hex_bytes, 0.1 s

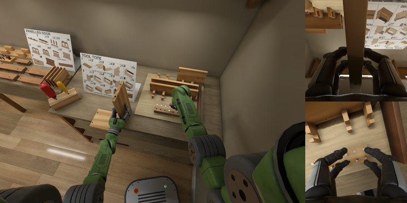R 179 796 486, 14 95 28, 88 0 -47, 41, tips 18 -28 147, 18 28 146, -18 28 146, -18 -28 147. L -177 728 446, 22 0 98, -98 0 22, 9, tips 19 12 146, 18 -13 146, -18 -12 146, -18 13 146. Base. Camera 1668, 0 83 56, 100 0 0

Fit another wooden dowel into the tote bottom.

800800800800800800AD8800800800800800800800800800800800800800800800800800800FFF800800800800800800800800800800800800800800800
